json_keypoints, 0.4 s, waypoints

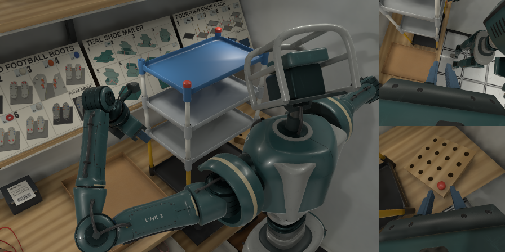R 354 -464 97, 63 -26 -73, -37 -93 2, 40. L 331 267 515, 4 -55 -83, -100 0 -4, 18. Base. Camera -338 674 1127, 60 -52 -60, -66 -75 -1
{"right": {"points": [277.8, -432.8, 184.7, 364.9, -436.3, 96.9, 343.0, -492.1, 97.9]}, "left": {"points": [326.4, 332.6, 614.8, 311.7, 266.6, 513.8, 350.0, 266.6, 515.5]}, "base": [0.0, 0.0, 0.000]}

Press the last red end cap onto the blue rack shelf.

{"right": {"points": [317.7, -446.0, 142.0, 404.8, -449.5, 54.2, 382.9, -505.3, 55.2]}, "left": {"points": [326.6, 332.6, 614.7, 311.9, 266.6, 513.8, 350.1, 266.6, 515.5]}, "base": [0.1, -0.1, 0.000]}
